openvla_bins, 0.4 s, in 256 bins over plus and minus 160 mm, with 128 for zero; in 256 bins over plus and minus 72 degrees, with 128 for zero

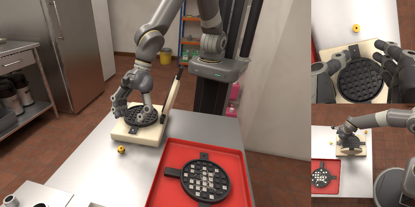R -97 42 678, -27 93 24, -87 -35 35, 50, tips 0 -41 176, 30 33 178, 0 33 178, -30 33 178. Base. Camera 497, 0 -86 -51

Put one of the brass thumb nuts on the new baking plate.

124 140 116 131 116 126 56 128 136 126 128 123 127 128 123 127 128 123 127 128 128 128
